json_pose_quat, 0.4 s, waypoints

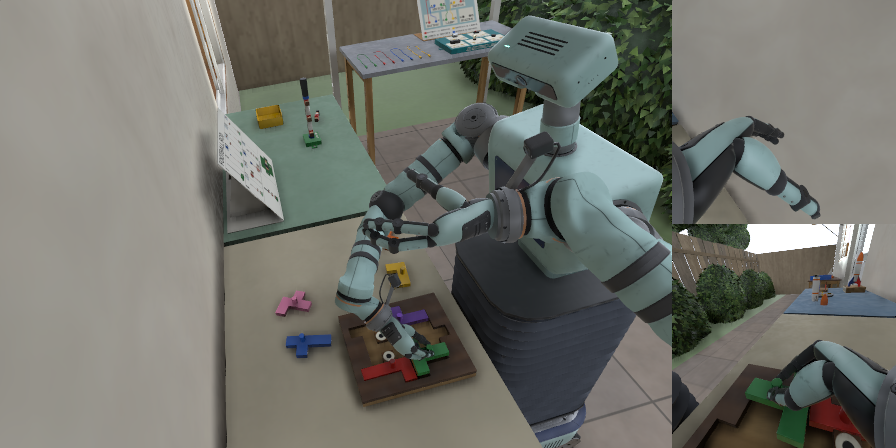R 369 138 63, -73 4 -68, 8 100 -2, 3, tips 13 28 105, 13 50 106, 5 37 54. L 473 216 549, 63 -77 8, -77 -61 16, 81, tips 13 10 103, 18 -89 104, 3 -89 105. Base. Camera 607 590 848, -12 -76 -64, -97 23 -10
{"right": {"position": [0.369, 0.138, 0.063], "rotation": [0.402, -0.042, -0.915, -0.005], "gripper": 0.003, "thumb": [0.013, 0.028, 0.105], "index": [0.013, 0.050, 0.106], "middle": [0.005, 0.037, 0.054]}, "left": {"position": [0.473, 0.216, 0.549], "rotation": [0.369, 0.635, -0.240, 0.635], "gripper": 0.081, "thumb": [0.013, 0.010, 0.103], "index": [0.018, -0.089, 0.104], "middle": [0.003, -0.089, 0.105]}, "base": [0.000, 0.000, 0.000]}

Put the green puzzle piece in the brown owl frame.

{"right": {"position": [0.369, 0.138, 0.054], "rotation": [0.394, -0.026, -0.918, -0.009], "gripper": 0.000, "thumb": [0.014, 0.033, 0.104], "index": [0.014, 0.046, 0.105], "middle": [0.005, 0.037, 0.057]}}
